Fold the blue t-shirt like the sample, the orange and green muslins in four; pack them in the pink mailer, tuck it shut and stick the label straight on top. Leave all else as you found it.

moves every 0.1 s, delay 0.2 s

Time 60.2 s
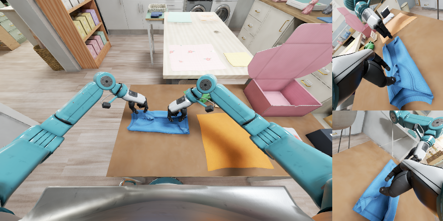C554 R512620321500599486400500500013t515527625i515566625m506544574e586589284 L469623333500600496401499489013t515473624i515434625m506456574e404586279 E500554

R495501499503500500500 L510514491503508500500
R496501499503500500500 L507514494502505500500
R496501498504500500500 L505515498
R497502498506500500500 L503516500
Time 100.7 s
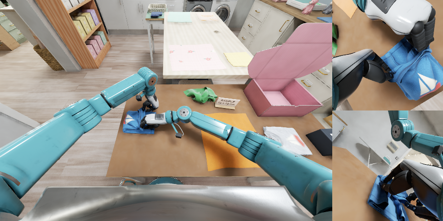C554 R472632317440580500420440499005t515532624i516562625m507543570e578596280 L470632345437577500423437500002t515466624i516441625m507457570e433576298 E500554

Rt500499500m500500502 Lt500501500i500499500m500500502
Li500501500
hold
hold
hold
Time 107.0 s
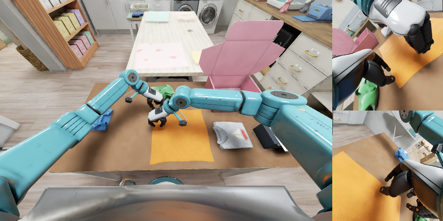C554 R489628318499600500400499500011t515528625i515565625m506543574e580568300 L486628346500600500400500500009t515470624i515437625m507457574e423584290 E500554

R487500503 L488500503 B498487500
R487500503 L487500503 B498487500
R486500503 L486500503 B498486500
R485500503 L485500503 B498485500
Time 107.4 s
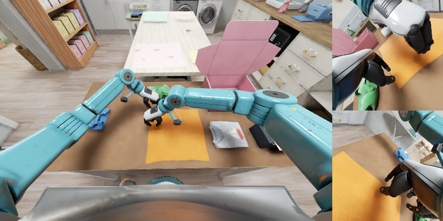C554 R483628319500600500400500500011t515528625i515565625m506543574e574568301 L480628347500600500400500500009t515470624i515437625m507457574e420584290 E500554

R485499502 L485500503 B497484501
R484499503 L485500503 B497484501
R484500503500501500500 L484500502500501500500 B497484500
R484500503 L484500503 B498484500
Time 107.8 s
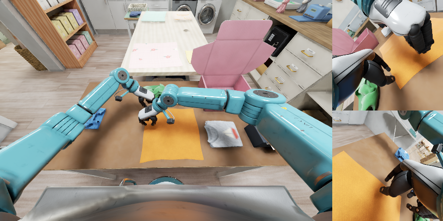C554 R476628321499600500400499500011t515528625i515565625m506543574e568569302 L473628348500600500400500500009t515470624i515437625m507457574e417583289 E500554

R484500503 L484500503 B498484501
R484500503 L484500504 B497484501
R484500503 L484500503 B497484500
R485500502 L485500502 B497485500
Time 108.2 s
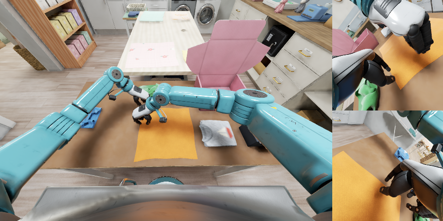C554 R470628321500600500400500500011t515528625i515565625m506543574e562569302 L467628349501600500400501501009t515470624i515437625m507457574e415582288 E500554

R485500503 L485500503 B498485500
R485500503 L485500503 B498485500
R486500503e485496500 L486500503 B498486501
R487500502 L487500503 B498487501
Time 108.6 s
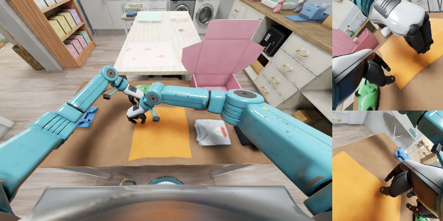C554 R463628323500600500400500500011t515528625i515565625m506543574e554569302 L460628351501600500400501501009t515470624i515437625m507457574e412581288 E500554

R487500502 L487500503 B498487500
R488500502 L488500502 B498488500
R490500502 L490500502 B498489500
R490500502 L490500502 B498491500
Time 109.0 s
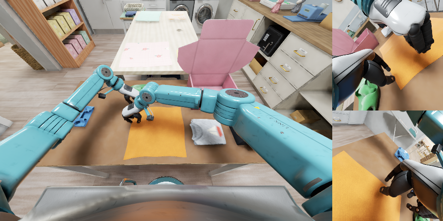C554 R458628324500600500400500500011t515528625i515565625m506543574e548568301 L456628352501600500400501501009t515470624i515437625m507457574e411580288 E500554

R491500502 L491500502 B498492500
R492500502 L493500501 B499492501
R494500501 L494500501 B499493501
R496500501 L496501501 B499495500
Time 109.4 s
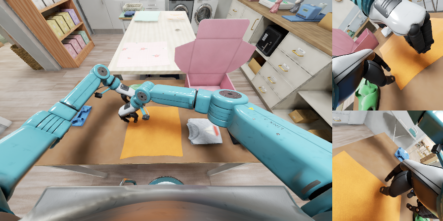C554 R454628325500600500400500500011t515528625i515565625m506543574e544568301 L452628352501600500400501501009t515470624i515437625m507457574e410580288 E500554

R497500501 L496500501 B499497500
R497500500 L497500500 B500498500
hold
hold
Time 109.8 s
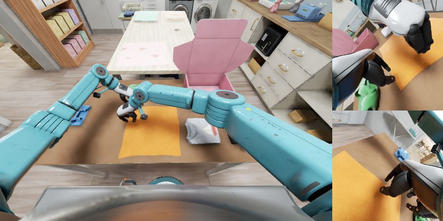C554 R453628325500600500400500500011t515528625i515565625m506543574e542568300 L450628353501600500400501501009t515470624i515437625m507457574e410579288 E500554

hold
R499500494t500499500 L499500500500498500500t500502500i500498500
R499500488 L498500501500495500500
R499500481 L497500502500492500500
